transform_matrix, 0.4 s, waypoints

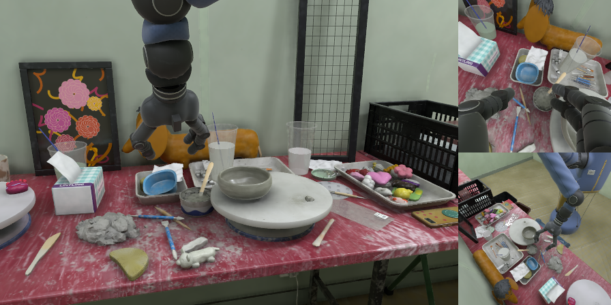R 811 -626 182, 37 -51 -78, -68 -72 14, 69, tips 0 -49 177, 15 42 178, -15 42 178. Camera 378 -16 409, 41 -86 -31, -90 -43 0
matrix: 0.630 -0.683 0.370 0.811 -0.477 -0.716 -0.509 -0.626 0.613 0.144 -0.777 0.182; gripper: 0.069; thumb: 0.000 -0.049 0.177; index: 0.015 0.042 0.178; middle: -0.015 0.042 0.178

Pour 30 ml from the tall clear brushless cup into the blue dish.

matrix: 0.632 -0.719 0.287 0.823 -0.524 -0.671 -0.525 -0.652 0.570 0.181 -0.801 0.156; gripper: 0.062; thumb: 0.000 -0.043 0.176; index: 0.015 0.041 0.178; middle: -0.015 0.041 0.178
